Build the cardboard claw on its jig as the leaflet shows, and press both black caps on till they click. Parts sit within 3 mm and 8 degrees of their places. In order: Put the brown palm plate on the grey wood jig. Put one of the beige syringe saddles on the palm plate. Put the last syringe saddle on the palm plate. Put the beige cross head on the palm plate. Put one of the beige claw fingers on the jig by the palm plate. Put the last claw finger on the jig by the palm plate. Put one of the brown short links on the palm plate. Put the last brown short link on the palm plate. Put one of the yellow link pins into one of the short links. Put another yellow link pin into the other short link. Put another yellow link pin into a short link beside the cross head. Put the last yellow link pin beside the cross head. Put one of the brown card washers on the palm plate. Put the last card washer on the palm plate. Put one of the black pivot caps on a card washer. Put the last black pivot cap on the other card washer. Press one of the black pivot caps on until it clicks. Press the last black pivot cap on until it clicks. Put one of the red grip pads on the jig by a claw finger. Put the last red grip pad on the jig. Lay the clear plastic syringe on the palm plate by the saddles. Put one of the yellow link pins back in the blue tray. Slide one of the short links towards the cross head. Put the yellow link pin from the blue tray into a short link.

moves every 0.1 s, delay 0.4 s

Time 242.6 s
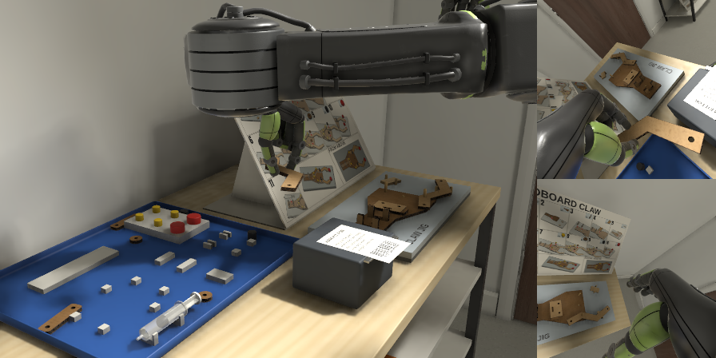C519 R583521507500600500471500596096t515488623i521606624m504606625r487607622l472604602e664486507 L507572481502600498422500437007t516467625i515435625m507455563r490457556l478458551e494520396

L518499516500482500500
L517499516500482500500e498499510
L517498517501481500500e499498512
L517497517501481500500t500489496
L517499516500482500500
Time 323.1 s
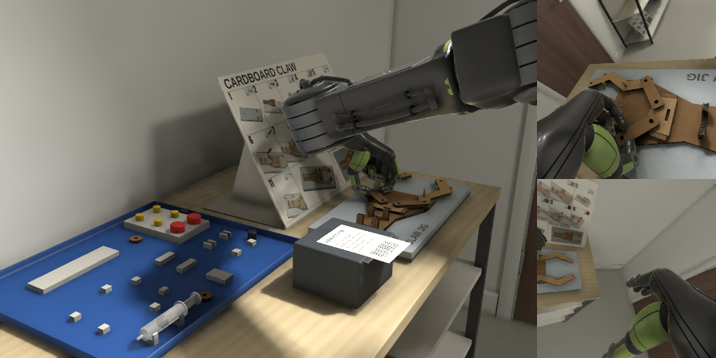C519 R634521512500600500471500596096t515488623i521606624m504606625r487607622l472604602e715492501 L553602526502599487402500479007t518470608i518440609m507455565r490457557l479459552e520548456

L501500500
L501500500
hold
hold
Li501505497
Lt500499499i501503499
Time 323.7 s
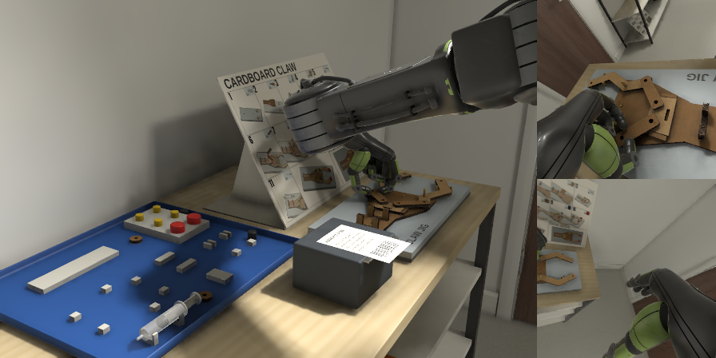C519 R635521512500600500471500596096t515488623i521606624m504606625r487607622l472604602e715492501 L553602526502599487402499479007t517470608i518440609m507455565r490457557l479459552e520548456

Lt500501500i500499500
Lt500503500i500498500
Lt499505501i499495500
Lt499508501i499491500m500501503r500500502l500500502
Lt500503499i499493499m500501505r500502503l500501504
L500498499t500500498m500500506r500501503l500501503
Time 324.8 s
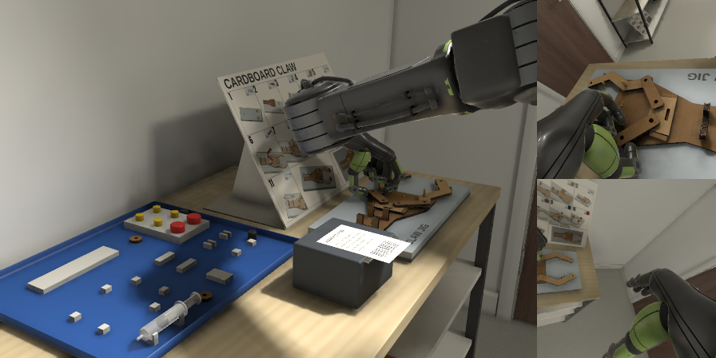C519 R634521512500600500471500596096t515488623i521606624m504606625r487607622l472604602e715492501 L553602526502599487402499479017t517476607i517431608m507456569r490459560l478460555e520548457

L501483499r500500502
L500480499r500499501
L500478500r500499501l501501501
L500478499
L500483499
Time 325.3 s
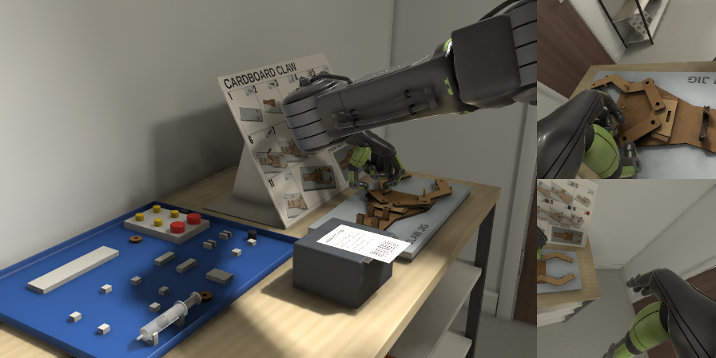C519 R634521512500600500471500596096t515488623i521606624m504606625r487607622l472604602e715492501 L553599526502599487402499479016t517475606i517431608m507456574r490461564l478460558e519547456

hold
hold
hold
hold
Li500500501
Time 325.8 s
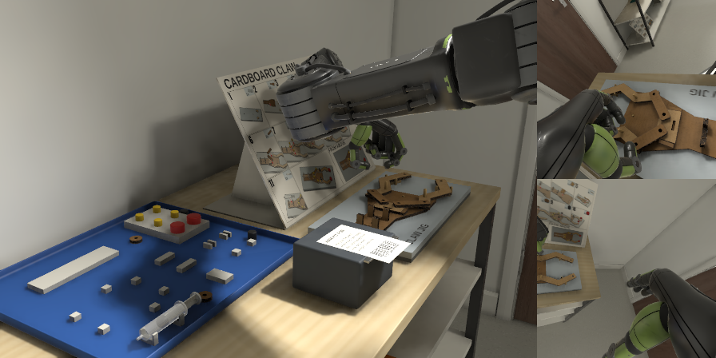C519 R634521512500600500471500596096t515488623i521606624m504606625r487607622l472604602e715492501 L553589526502599487402499479016t517475606i517431608m507456574r490460566l479461560e518543456

Lt500503505i500496507m499500506
Lt501513515i501484516m498497524
Lt500526517i504471515m498475543
Lt500530511i505471508m501443543
Lt499523502i503485501m501442525
Lt498511499i503493499m501466506
Lt498505499m501486499
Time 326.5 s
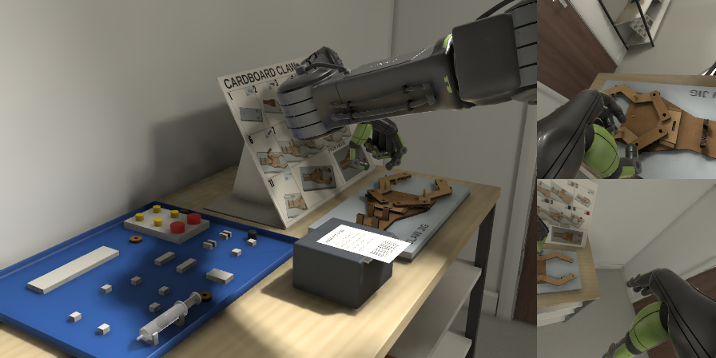C519 R634521512500600500471500596096t515488623i521606624m504606625r487607622l472604602e715492501 L553589526502599487402499479023t518479613i517424617m505457583r490460566l479461560e518543457

Li502496499
Lm500497500
hold
L499499497t500494501i500507501m500508500
L492499491t500489501i500512501m500512500e493497494
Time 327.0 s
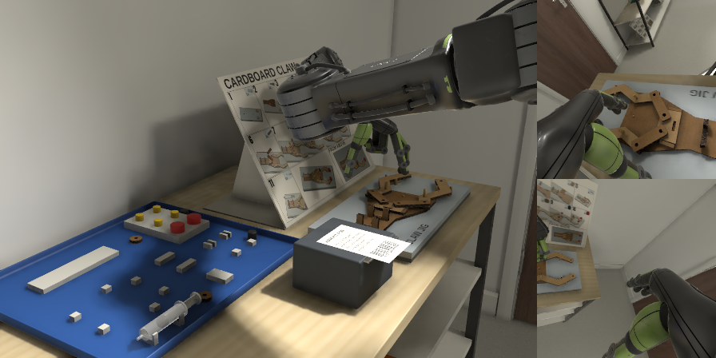C519 R634521512500600500471500596096t515488623i521606624m504606625r487607622l472604602e715492501 L553589526502599487402499479096t516511623i523396625m506397625r490460566l479461560e518543457

L485499484500499500500t500485501i500513500m500512500
L478498478501495500500t500487500i500511500m500512500
L474499474501490500500t500488500i500512500m500512500
L473499474501486500500t500487500i500512500m500512500
L475500475501485500500t500487500i500511500m500512500
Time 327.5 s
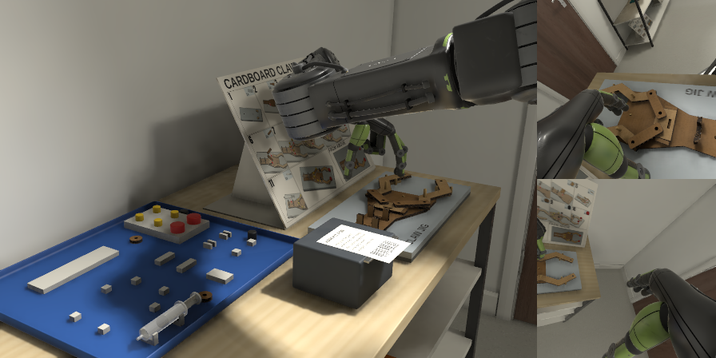C519 R635521512500600500471500596096t515488623i521606624m504606625r487607622l472604602e715492501 L551589524502599487402499479085t515504624i523404626m506403625r490460566l479461560e516542455

L476499476501484500500t500489500i500512500m500512500
L476499476501484500500t500491500i500512500m500512500
L476499476502484500500t500491500i500505500m500507500e485488459
L476499476502484500500t500497500i500505500m500505500
L475499477501484500500t500497500m500503500
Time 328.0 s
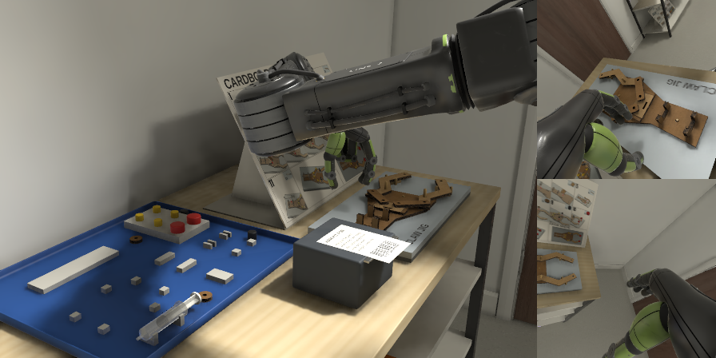C519 R634521511500600500471500596096t515488623i521606624m504606625r487607622l472604602e715492501 L537589510504599490410500457046t515483625i523423625m506422625r490460566l479461560e504542436

L474499479501483500500t500498499
L473499482501483500500t500493498i500504499m500504499r500500498l500500498
L472499483501484501500t500498500i500501500m500501500r499500500l500499500
L471499486501484501500t500496499i500503499m500502499r500500498l500500499
L470499488501484501500t500502501i500498500m500499500r500500501l500500501
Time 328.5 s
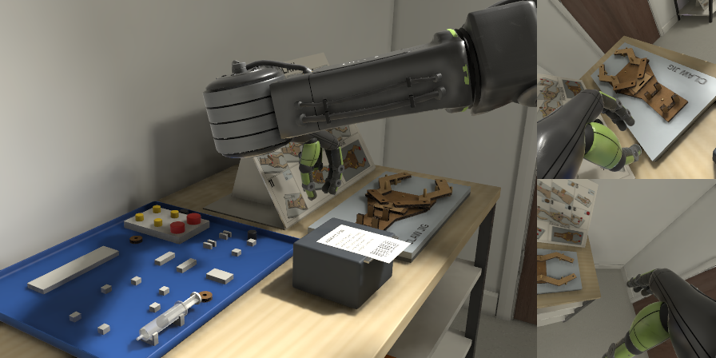C519 R634521511500600500471500596096t515488623i521606624m504606625r487607622l472604602e715492501 L523589498507600495427501431027t515475625i523433626m506433625r490460566l479461560e496536414

L468499491501484501500
L468500493501484501500
L468500496501484501500
L468499498501484502500
L468498500501484502500
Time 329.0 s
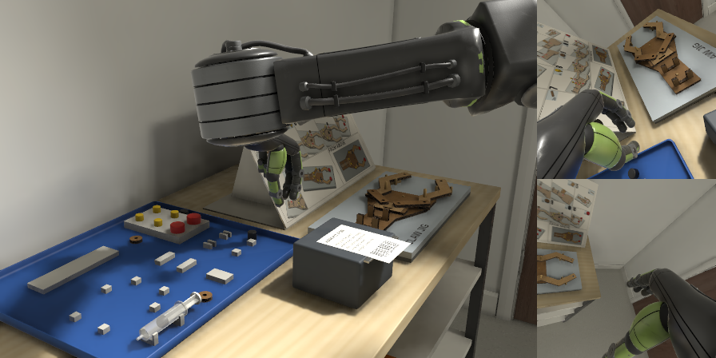C519 R634521512500600500471500596096t515488623i521606624m504606625r487607622l472604602e715492501 L506590491507600499453502412021t515471624i523435625m506435625r490460565l479461559e494529399

L468499502501484502500
L468499504501484502500
L469499505501484502500
L469499505501484501500
L469499506501484502500
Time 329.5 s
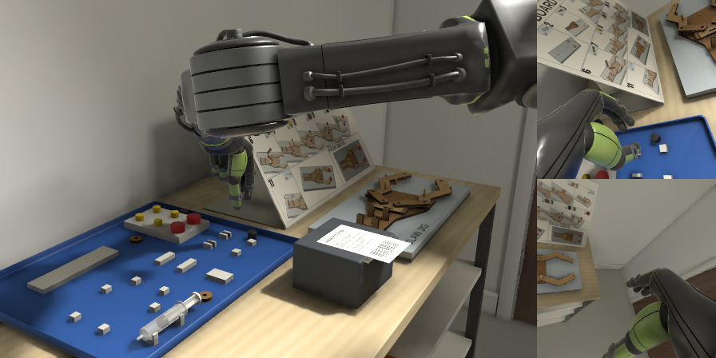C519 R634521512500600500471500596096t515488623i521606624m504606625r487607622l472604602e715492501 L487590490504600503482504402024t515472624i523434625m506434625r490460566l479461559e495526394

L469499506500483502500
L469500506500484502500
L466502506500487502500
L466505506500490502500e501508518
L476511504
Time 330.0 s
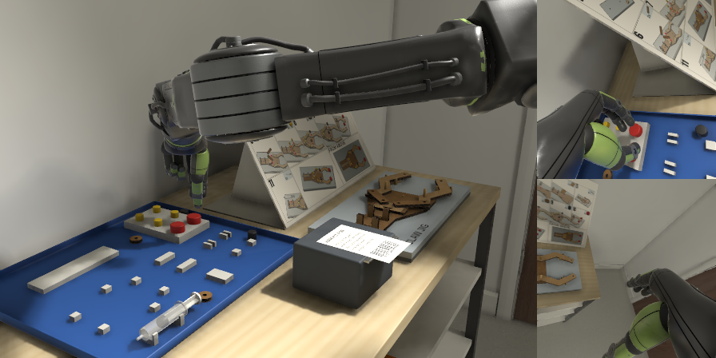C519 R634521512500600500471500596096t515488623i521606624m504606625r487607622l472604602e715492501 L469590494501600505513505401024t515472624i523434625m506434625r490460566l479461559e494528397

L488514502
L496509500
L500501499
hold
L502498499500499500500
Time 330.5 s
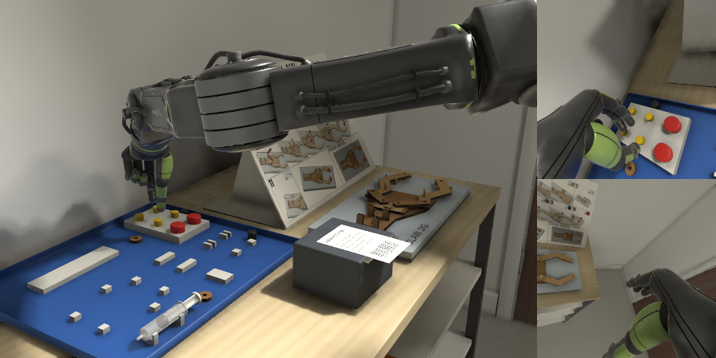C519 R634521512500600500471500596096t515488623i521606624m504606625r487607622l472604602e715492501 L452594497499600505531505405024t515472624i523434625m506434625r490460566l479461559e495532406

hold
hold
L501499500
hold
L502502500
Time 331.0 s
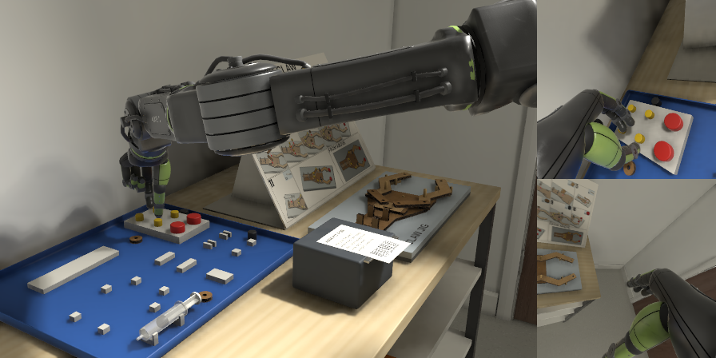C519 R634521512500600500471500596096t515488623i521606624m504606625r487607622l472604602e715492501 L452596497498600505532505405024t515472624i523434625m506434625r490460566l479461559e495534407

L502509500500501500500
L502512500
L501509499
L501505499
L501503500
L501502500
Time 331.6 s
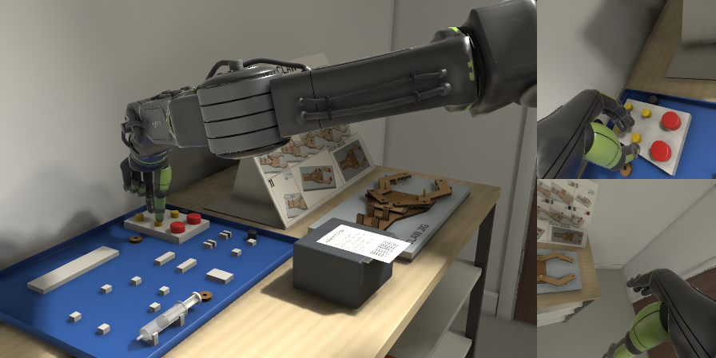C519 R634521512500600500471500596096t515488623i521606624m504606625r487607622l472604602e715492501 L452599497499600505531505405024t515472624i523434625m506434625r490460566l479461559e495535408

hold
hold
Lt500499500
Lt500495500i500504500m500504500
L502500499
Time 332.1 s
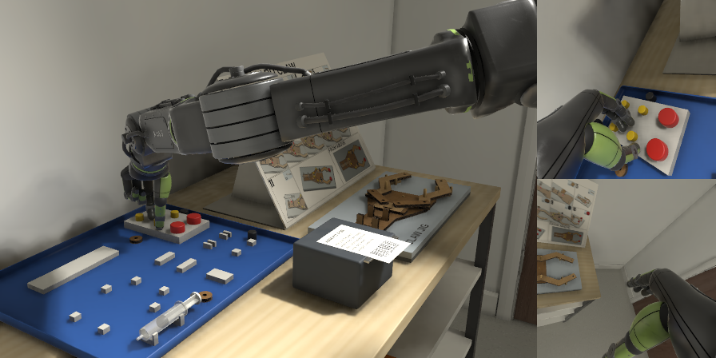C519 R634521511500600500471500596096t515488623i521606624m504606625r487607622l472604602e715492501 L452602497499600505531505405024t515473624i523434625m506434625r490460566l479461559e496536409

Lt500495500i500504500m500504500
Lt500495500i500504500m500504500
Li500504500m500504500
L501500500t500495499i500504500m500504500
Lt500495500i500504500m500504500
Lt500499500i500504500m500504500
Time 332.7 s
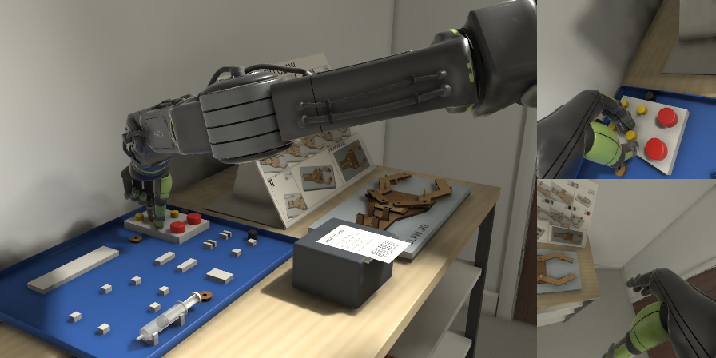C519 R634521512500600500471500596096t515488623i521606624m504606625r487607622l472604602e715492501 L452602497499600505531505405015t515469625i523438625m506438625r490460566l479461559e496536409

Lt500498499i500501500m500500499
Lt501493498i500502499m500502499r500500499l500500499
Lt501489496i499503498m500503498r500500497l501500497
hold
Lt501489497i499504499m500505498r500500497l501499497
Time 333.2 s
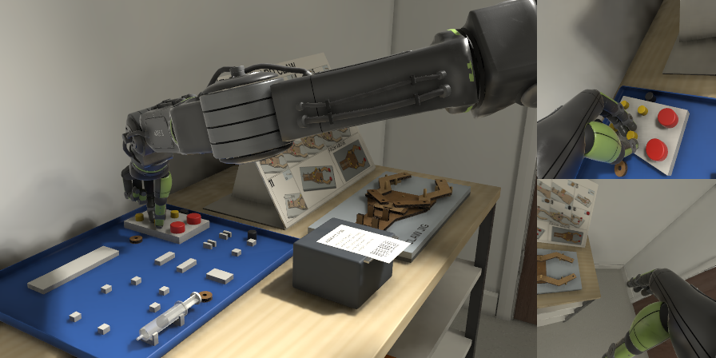C519 R634521512500600500471500596096t515488623i521606624m504606625r487607622l472604602e715492501 L452602497499600505531505405008t515466625i524443626m506443626r490460566l479461559e496536409

Lt501490497r500500497l501500498
L502498500l500500498
L502496500i499505498r500500497l500500498
L501493500
L501490500t501492498i499504499m499504499r500499497l500499498
